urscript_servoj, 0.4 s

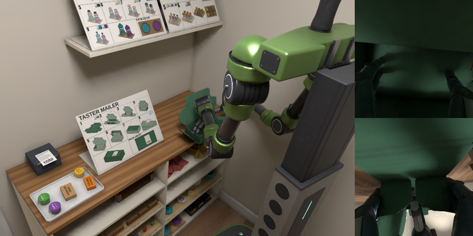R joints 11 10 80 53 -66 164, 559 -137 882, -12 69 -71, -98 -18 0, 126, tips 0 -74 145, 12 68 145, -12 74 145. L joints -23 12 87 29 -71 119, 545 -22 877, 13 5 -99, 20 -98 -2, 126, tips 0 74 146, 12 -72 147, -12 -72 147. Torso joints 702. Base. Camera -476 842 1845, 69 -46 -56, -51 -86 6
servoj([0.1844, 0.1756, 1.3912, 0.9298, -1.1459, 2.8538]) # right
rq_move(0) # right
set_thumb([0.000, -0.074, 0.145]) # right
set_index([0.012, 0.068, 0.145]) # right
set_middle([-0.012, 0.074, 0.145]) # right
servoj([-0.4098, 0.2111, 1.5131, 0.5029, -1.2422, 2.0788]) # left
rq_move(0) # left
set_thumb([0.000, 0.074, 0.146]) # left
set_index([0.012, -0.072, 0.147]) # left
set_middle([-0.012, -0.072, 0.147]) # left
set_torso([0.702])
set_base([0.000, 0.000, 0.0000])

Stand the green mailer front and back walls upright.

servoj([0.1746, 0.1768, 1.4012, 0.9181, -1.1445, 2.8631]) # right
rq_move(27) # right
set_thumb([0.000, -0.045, 0.152]) # right
set_index([0.012, 0.031, 0.147]) # right
set_middle([-0.012, 0.060, 0.150]) # right
servoj([-0.4500, 0.1906, 1.5795, 0.3986, -1.2546, 2.0982]) # left
rq_move(66) # left
set_thumb([0.000, 0.054, 0.146]) # left
set_index([0.012, -0.051, 0.147]) # left
set_middle([-0.012, -0.053, 0.146]) # left
set_base([0.000, 0.000, 0.0004])
